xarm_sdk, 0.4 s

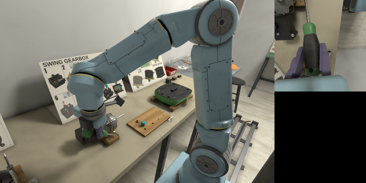R 341 250 148, 1 -12 -99, -99 -15 0, 32. Base. Camera 16 458 509, 57 -67 -47, -73 -68 7
arm.set_servo_cartesian([341.1, 249.6, 147.7, 179.8, -6.8, -81.2])
arm.set_gripper_position(382)
base.move(0.0, 0.0, 0.0)

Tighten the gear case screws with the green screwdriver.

arm.set_servo_cartesian([343.3, 253.6, 77.8, 180.1, -36.4, -91.7])
arm.set_gripper_position(0)
base.move(0.0, 0.1, 0.0)
